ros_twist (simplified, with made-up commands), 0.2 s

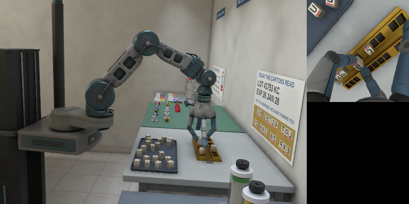R 625 91 62, 0 0 -100, 100 9 0, 17, tips 0 -18 157, 117 0 144, 0 18 158, -117 0 144. Base. Camera 570 -1082 437, -13 97 -19, 99 14 5

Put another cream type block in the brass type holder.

twist: {linear: {x: 0.001, y: -0.002, z: -0.057}, angular: {x: 0.00, y: 0.00, z: 0.02}}
gripper: {position: 0.002}
thumb: {thumb_x: 0.000, thumb_y: 0.000, thumb_z: 0.000}
index: {index_x: 0.000, index_y: 0.000, index_z: 0.000}
middle: {middle_x: 0.000, middle_y: 0.000, middle_z: 0.000}
ring: {ring_x: 0.000, ring_y: 0.000, ring_z: 0.000}
cmd_vel: {linear: {x: 0.000, y: 0.000}, angular: {z: 0.00}}
